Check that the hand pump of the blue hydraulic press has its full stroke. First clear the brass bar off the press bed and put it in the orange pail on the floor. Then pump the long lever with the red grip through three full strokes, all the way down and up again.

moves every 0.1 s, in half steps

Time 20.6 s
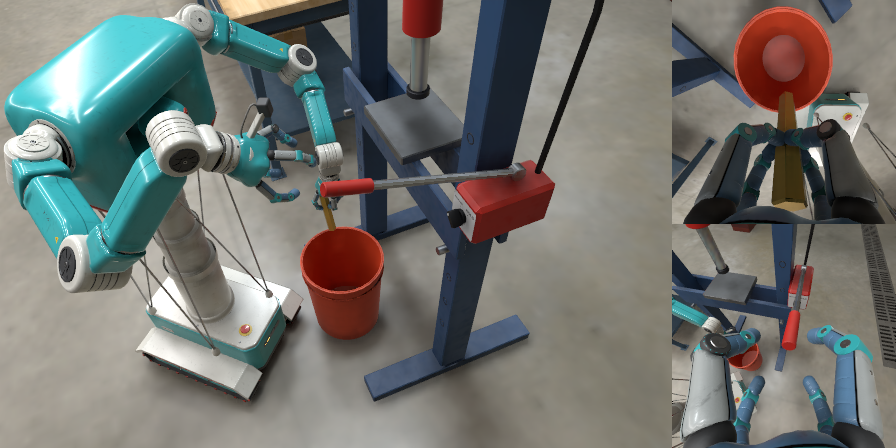C550 R471647408564564542501554416070t500458623i541500623m500541623r459500623e387665377 L472804531490599505535508407011t500509614i506500615m500484619r475500622e456711585

L484530517502502509500t498488491i491504495m491526481r542503461
L492510508t498488491i492504495m491526481r542503461
Lt498488490i492504495m491526481r542503461
L500492500t498488490i492504495m491526481r542503461
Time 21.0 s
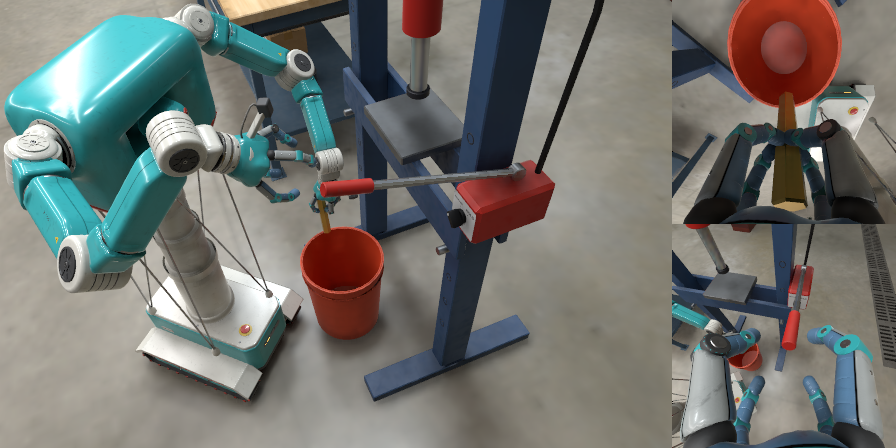C550 R471647408564564542501554416070t500458623i541500623m500541623r459500623e387665377 L469809534486599506534511406011t500509614i506500615m500484619r475500622e454714585

Lt498488491i492504496m490525482r542503461
Lt498488491i493504496m490525482r542503461
Lt498488491i493504496m490525482r542503461
R488496497 L500502498t498488491i493504496m490525482r542503461
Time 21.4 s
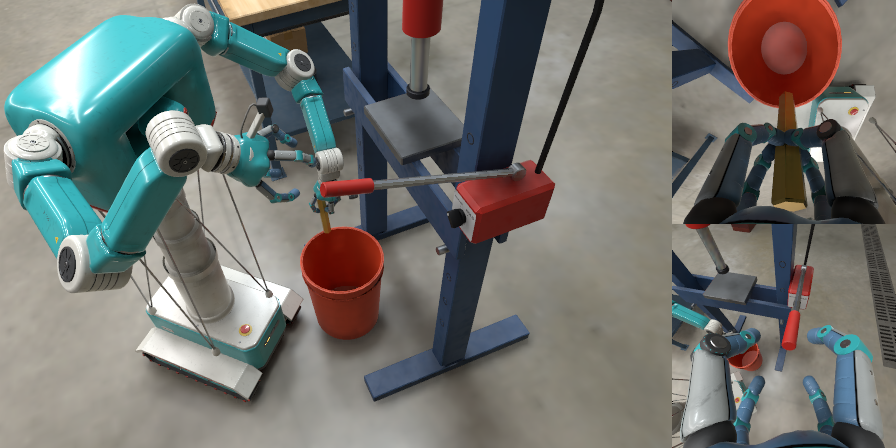C550 R471647408564564542501554416070t500458623i541500623m500541623r459500623e387665377 L469809534487599506534511406011t500509614i506500615m500484619r475500622e454714584

R473496492 L504518493t498488490i493505496m490525482r542503460
R464496487 L506540485t498488490i494505496m490525482r542503460
R462496487 L509558478498500500500t498488490i494505496m490525482r542503460
R471498491 L509560478499498498500t498488491i494505497m490525483r542503461
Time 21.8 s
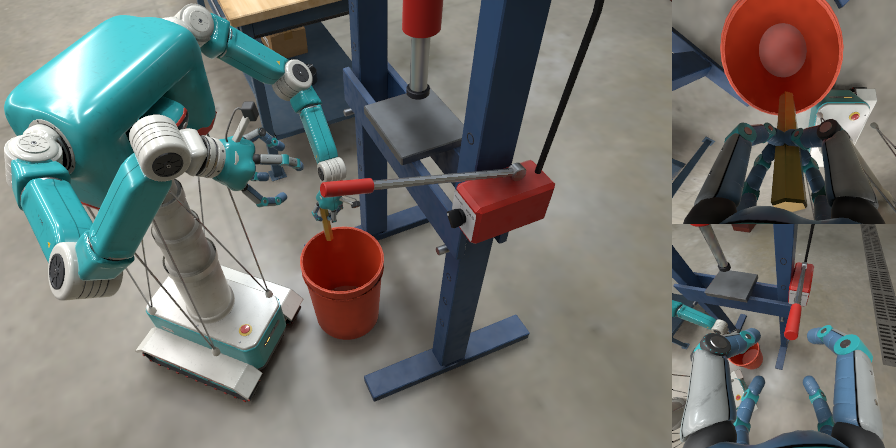C550 R465647406564564542501554416070t500458623i541500623m500541623r459500623e383667374 L471818531487599506534510406011t500508614i506500615m500484619r475500622e452719576

L508544483499498498500t498488491i494505497m490525483r542503460
L505524489t498488491i494505497m490525483r542503460
L501506496t498488491i494505497m490525483r542503460
Lt498488491i494505497m490525483r542503460
